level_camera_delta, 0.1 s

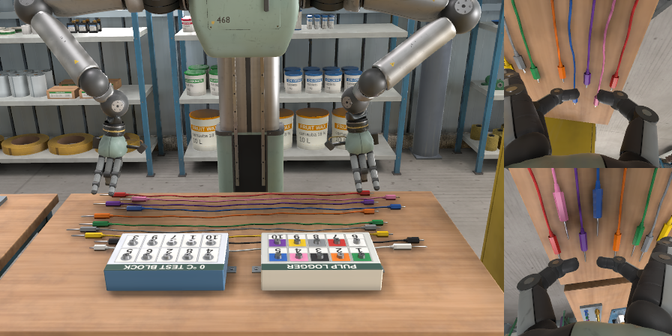R -414 595 1350, -12 99 -10, -1 -10 -100, 24, tips 0 -22 129, 23 100 131, 0 20 130, -23 100 131. L 306 595 1344, 12 99 -10, 4 9 100, 24, tips 0 22 129, 23 -100 131, 0 -20 131, -23 -101 131. Base. Camera 671, -1 38 92, 100 2 0

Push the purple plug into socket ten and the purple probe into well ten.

R500503500500501500501t500500499i500503497m500500500r500503497 L501504499500500500501t500499499i500497497m500500500r500497497 B500500500
